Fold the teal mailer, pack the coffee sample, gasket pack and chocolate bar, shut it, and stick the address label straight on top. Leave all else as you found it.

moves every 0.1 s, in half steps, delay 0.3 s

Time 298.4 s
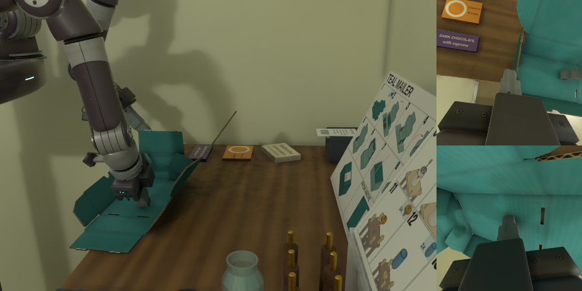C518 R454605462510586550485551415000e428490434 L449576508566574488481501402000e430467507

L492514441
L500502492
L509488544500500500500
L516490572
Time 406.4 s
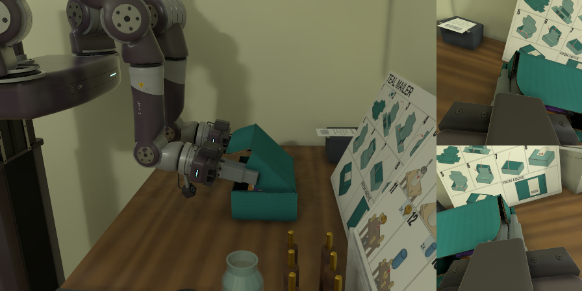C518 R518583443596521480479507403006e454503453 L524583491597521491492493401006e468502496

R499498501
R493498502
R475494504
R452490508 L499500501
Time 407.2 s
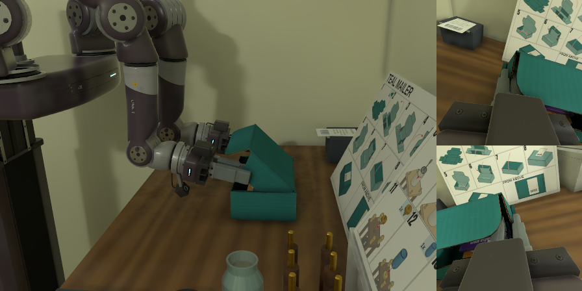C518 R511582444596522480478507403016e452500456 L524583491597521491492493401006e468502496

R496478434482468538500
R502472442480464536497
R508466453477464533500
R515462463477462533500
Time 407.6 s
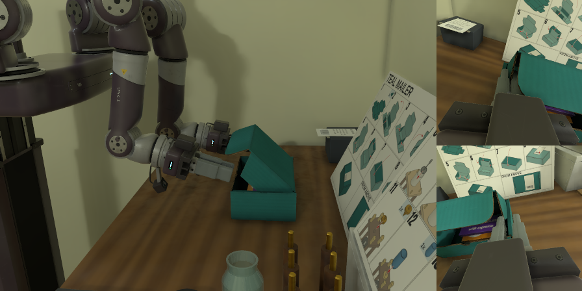C518 R504578437593536490490497401013e454487441 L524583492597521490492493401006e468502496

R523462472479460532500
R529464480479458529497
R538466491480454528500
R547470502483454528500
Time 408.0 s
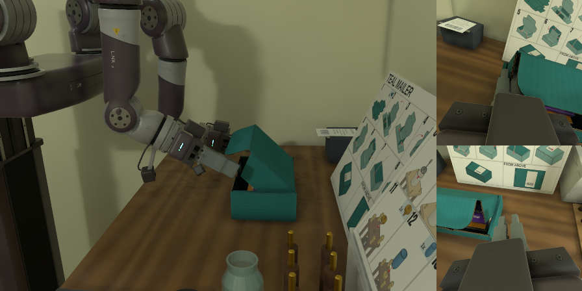C518 R507571428581558507520483404011e451468425 L524583491597521491492493401006e468502496

R554472512487454526500
R559472516488452525495
R559476522487450523500
R555480529488450522500
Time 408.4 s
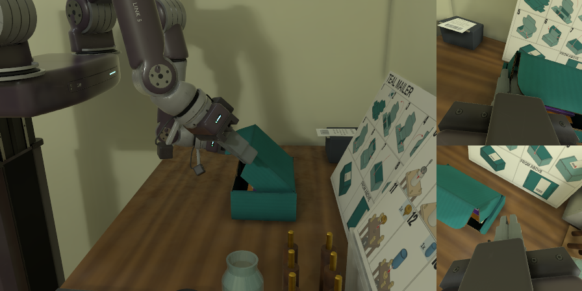C518 R516565427563574523555479419005e455457422 L524583491597521491492493401006e468502496

R550490549489454520500
R541502571491456519500
R528516588495464514500
R517526597498470511500
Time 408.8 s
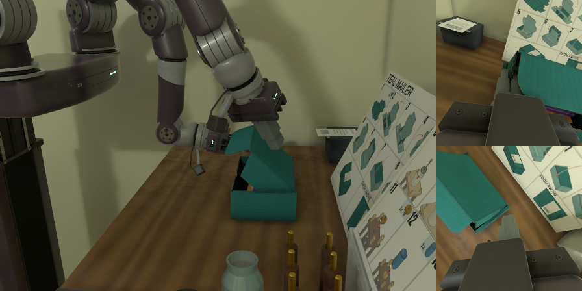C518 R529561433537586535583486447000e467457424 L524583491597521491492493401006e468502496

R513528601499474510500
R510530602499476507500 L499500501
R504530588500478506500
R496528570500482506500
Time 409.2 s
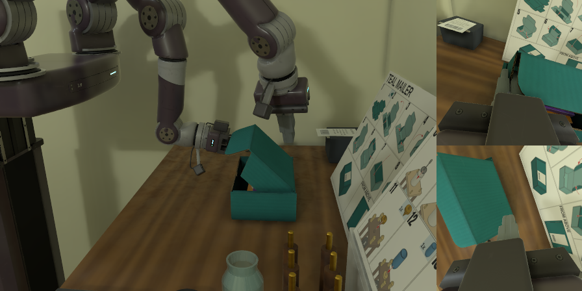C518 R535566452517591539596495471000e475467435 L524583491597521491492493401006e468502496

R486526544500490503500
R480526525501496501500
R476526511
R476522505
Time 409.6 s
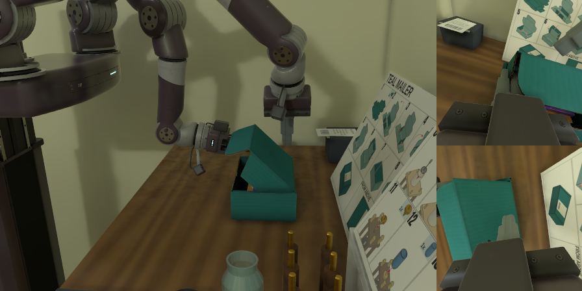C518 R536572469506592540599500486000e479476443 L524583491597521490492493401006e468502496

R485512502
hold
R494502500
hold
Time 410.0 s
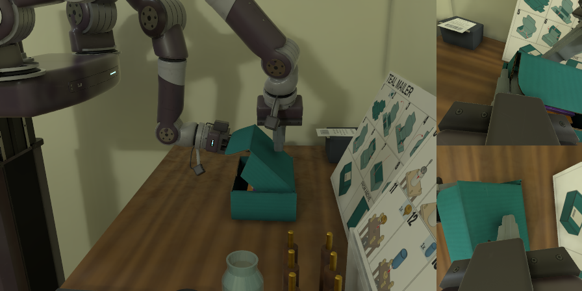C518 R532578471505591540599500486000e479477444 L524583491597521491492493401006e468502496

L500498500500500500510
hold
hold
hold
L494496500
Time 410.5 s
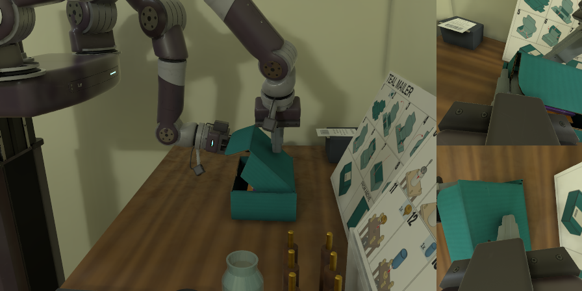C518 R532578471506591540599500486000e478477444 L524583492597521490492493401016e468503496

L470494503
L445490506499500501500
L435490508503502508500
L441492508506504517500
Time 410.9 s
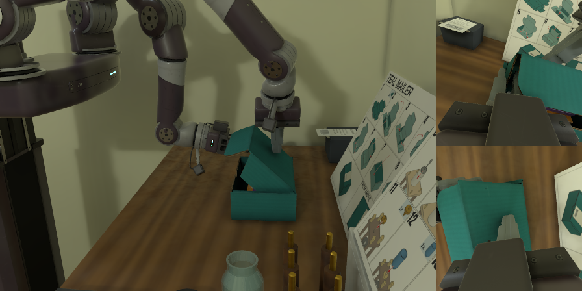C518 R532578471505591540599500486000e478477444 L521583492597521490492493401016e467502495

L452494508508506524500
L463494504510506528500
L469494504510506531500
L469492501508506532493
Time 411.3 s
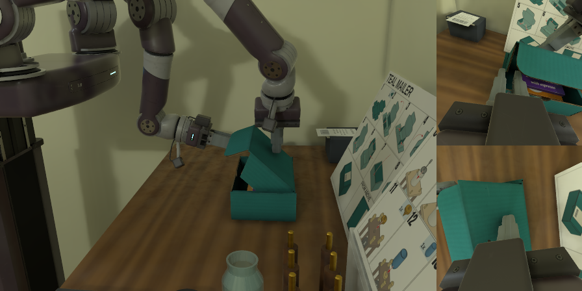C518 R532578471506591540599500486000e478477444 L509581494594532489490495401016e462494493

L470488494508504532500
L470484486508504532484
L469478480507502534500
L471476473506502532500
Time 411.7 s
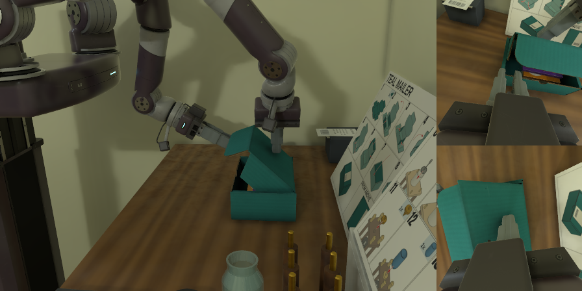C518 R532578471505591540599500486000e479477444 L502579494583554488486499401008e461480494

R493504499 L477478460502500521500
R489506498 L487480450
R486508498500502500500 L489480444
R486508498 L489482447
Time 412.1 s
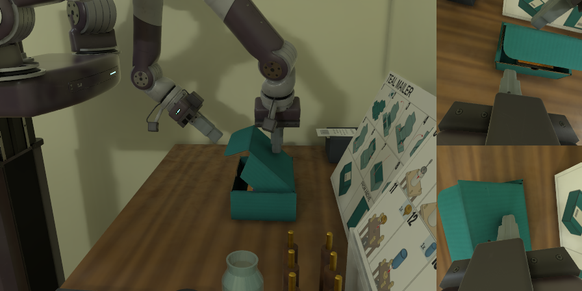C518 R532578471506591540599500486000e478477444 L497575488571570490486500401000e456465493

R489504498 L493488466
hold
hold
R497502500
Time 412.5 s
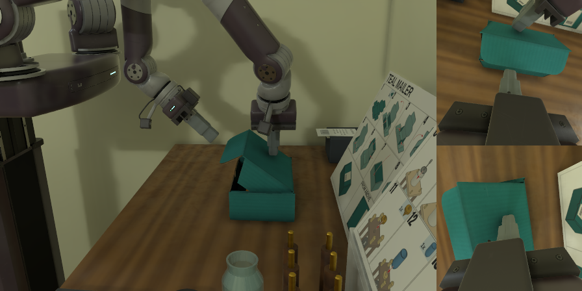C518 R530579471506591541599500485000e478476444 L495572478570571490486500401000e451462487

hold
hold
hold
L499500501
hold
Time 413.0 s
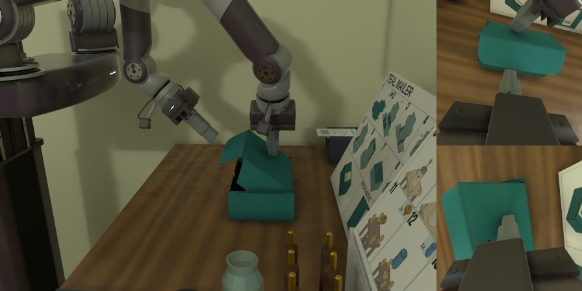C518 R529579471506591541599500485000e478476444 L495572478570571490486500401000e451462487

L499498501
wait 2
R493500499 L514514499
R491500498 L528528499
R494500497 L527528498
R496500499 L518522498
L514520499
